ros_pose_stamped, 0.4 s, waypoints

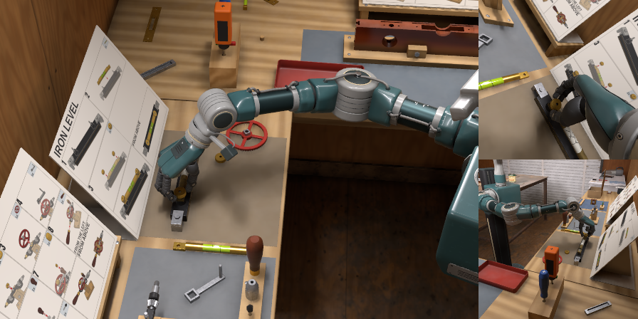R 685 133 60, 0 0 -100, 62 79 0, 25, tips 14 27 125, 24 67 125, 7 67 126, -10 40 58, -22 41 52. Base. Camera 29 1102 1426, 31 -60 -74, -89 -45 -1
pose: {position: {x: 0.6848, y: 0.1332, z: 0.0597}, orientation: {x: 0.325, y: 0.946, z: 0.000, w: 0.002}}
gripper: {position: 0.0247}
thumb: {thumb_x: 0.0136, thumb_y: 0.0273, thumb_z: 0.1245}
index: {index_x: 0.0239, index_y: 0.0671, index_z: 0.1252}
middle: {middle_x: 0.0065, middle_y: 0.0669, middle_z: 0.1260}
ring: {ring_x: -0.0098, ring_y: 0.0403, ring_z: 0.0578}
little: {little_x: -0.0222, little_y: 0.0406, little_z: 0.0524}
base: {forward: 0.0000, left: 0.0000, turn_left: 0.000}

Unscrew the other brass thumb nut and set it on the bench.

pose: {position: {x: 0.6852, y: 0.1332, z: 0.0598}, orientation: {x: 0.659, y: 0.752, z: -0.001, w: 0.000}}
gripper: {position: 0.0183}
thumb: {thumb_x: 0.0152, thumb_y: 0.0317, thumb_z: 0.1245}
index: {index_x: 0.0239, index_y: 0.0651, index_z: 0.1252}
middle: {middle_x: 0.0065, middle_y: 0.0620, middle_z: 0.1249}
ring: {ring_x: -0.0098, ring_y: 0.0404, ring_z: 0.0659}
little: {little_x: -0.0212, little_y: 0.0386, little_z: 0.0595}
base: {forward: -0.0001, left: 0.0001, turn_left: 0.000}
